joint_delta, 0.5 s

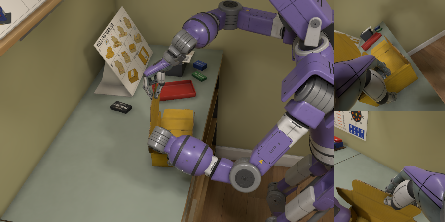R joints 115 22 -90 92 62 -63 75, 580 55 1070, -1 27 -96, 99 12 2, 0, tips 15 40 124, 24 52 125, 5 53 125, -10 44 56. L joints 53 24 -15 83 66 -94 -67, 498 161 862, 0 -2 -100, -8 100 -2, 34, tips 15 -26 125, 24 -76 125, 6 -75 126, -10 -41 66. Torso joints 462. Base. Camera 230 1201 1921, 20 -76 -61, -97 -23 -4

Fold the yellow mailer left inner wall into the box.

R497498497498500501499500t502522490i497489495m500490495r500500500 L499501506500504501500491t500491500i500501500m500501499r500500500 B500500500
